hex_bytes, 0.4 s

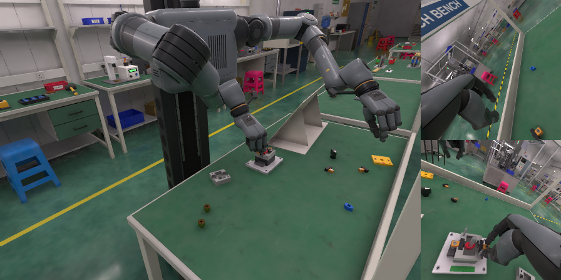R 146 404 698, 13 99 10, 43 3 -90, 0, tips 17 35 124, 24 57 125, 6 44 67, -13 41 60. L 505 330 630, 26 94 -23, 1 24 97, 8, tips 17 -29 123, 25 -64 125, 6 -44 75, -13 -41 67. Base. Camera 1163, -2 46 89, 100 5 0

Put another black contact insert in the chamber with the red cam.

82B83282781382875EFFF800800800800800800800800800800800800800800800800800800EAA800800800800800800800800800800800800800800800
